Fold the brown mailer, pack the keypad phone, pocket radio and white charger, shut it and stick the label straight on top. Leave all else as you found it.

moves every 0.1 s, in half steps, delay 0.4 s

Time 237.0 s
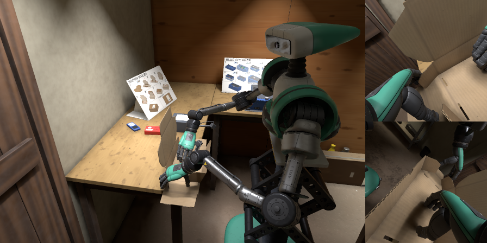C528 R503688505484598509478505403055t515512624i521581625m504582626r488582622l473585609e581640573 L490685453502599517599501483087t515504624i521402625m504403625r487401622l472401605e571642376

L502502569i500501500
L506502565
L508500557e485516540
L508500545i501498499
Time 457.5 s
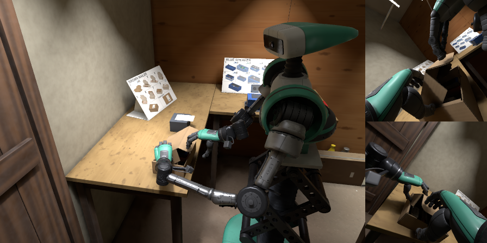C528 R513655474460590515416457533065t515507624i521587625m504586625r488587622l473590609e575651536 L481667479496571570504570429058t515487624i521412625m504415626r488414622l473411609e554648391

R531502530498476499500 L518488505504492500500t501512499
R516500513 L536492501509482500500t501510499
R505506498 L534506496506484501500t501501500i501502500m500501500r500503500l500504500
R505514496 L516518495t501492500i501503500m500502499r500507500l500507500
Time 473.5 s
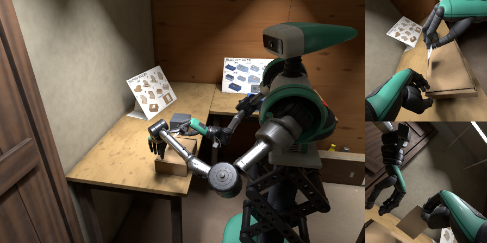C528 R493650505414547522454412511000t518545622i522554625m505554624r488547620l472552609e587647567 L474665479500600500518500402021t515471624i521435625m504435626r488434622l472433610e532630395

hold
R500500500 L502498501
hold
Rt496523488i498479490m500490495
hold
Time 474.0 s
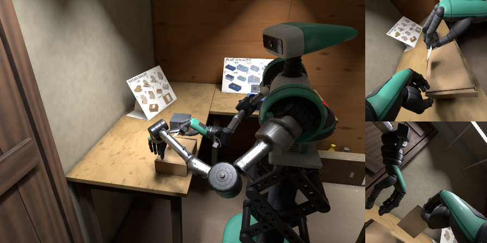C528 R493650505414547521454412511000t517545622i521554625m505554624r488547620l472552609e587647568 L474665479500600500518500402021t515471624i521435625m504435626r488434622l472433610e532630395

R500500504502498501500
R501502510505496498500
R500502516508496498500
R500504521508496498500
R499506518508496498500
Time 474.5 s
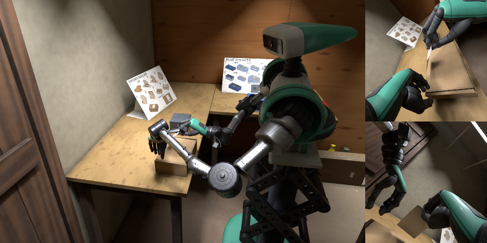C528 R493650505414547521454412511000t517545622i521554625m504554624r488547620l472552609e587647568 L474664479500600500518500402021t515471624i521435625m504435626r488434622l472433610e532630395

R500510513507496499500
R501512507
R501514503503498499500t495523488m501490494
R502514501
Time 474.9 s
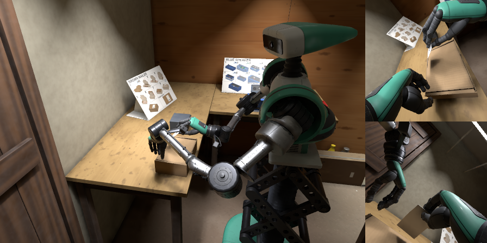C528 R493651509414547521453412504000t517545623i521554625m504553624r488547620l472552609e589645571 L474665479500600500518500402021t515471624i521435625m504435626r488434622l472433610e532630395

R502512501
R505514498 L504498514
R511516497 L509498539
R516520495 L514498562
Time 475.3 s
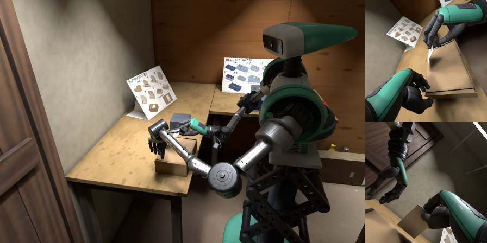C528 R493653510414547521452412501000t517545623i521554625m505553624r488547620l472552609e590644573 L474665479500600500518500402021t515471624i521435625m504435626r488434622l472433610e532630395

R521526495 L517500577
R521530495498502495500 L520502586
R518532496496502486500e505504498 L522506587
R514530496495502479500 L521516584
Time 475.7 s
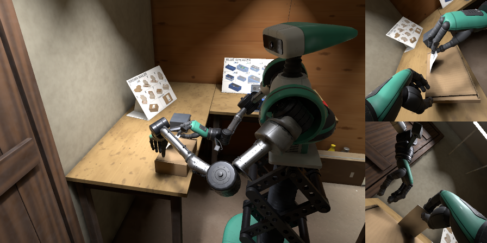C528 R494657510414547521452412500000t517545623i521554625m505553624r488547620l472552609e591645573 L475664485500600500518500402021t515471624i521435625m504435626r488434622l472433610e531630398

R508524498495502475500 L520524581
R505518498495502472500t494522488i498479489 L517528561
R505510498495502475500 L509526530
R503506499496502482500 L502524505
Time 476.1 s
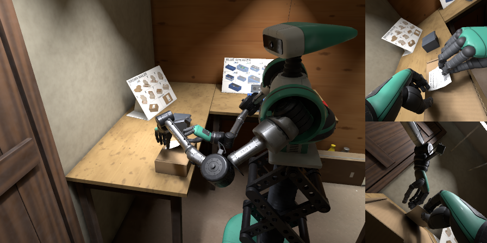C528 R498664509418553521447415503000t517545623i521554625m505553624r488547620l472552609e593646572 L479666503501600500518500402021t515471624i521435625m504435626r488434622l472433610e528632410

L501518498
Ri497480490 L501512498
R501498498501500498500
hold
